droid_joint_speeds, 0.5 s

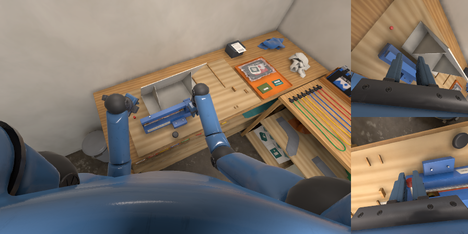R joints -17 19 80 0 -99 -12, 533 -75 928, 0 0 -100, -50 87 0, 17. L joints 5 -5 132 0 -97 -120, 470 249 1073, 50 5 -87, 79 -43 43, 32. Torso joints 805. Base. Camera 94 5 1711, 46 4 -89, 9 -100 0

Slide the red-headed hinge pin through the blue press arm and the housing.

[0.00, 0.02, -0.02, 0.00, 0.00, 0.00, 0.99, 0.00, 0.00, 0.00, 0.00, 0.00, 0.00, 0.66, 0.000, 0.000, 0.000, 0.000]
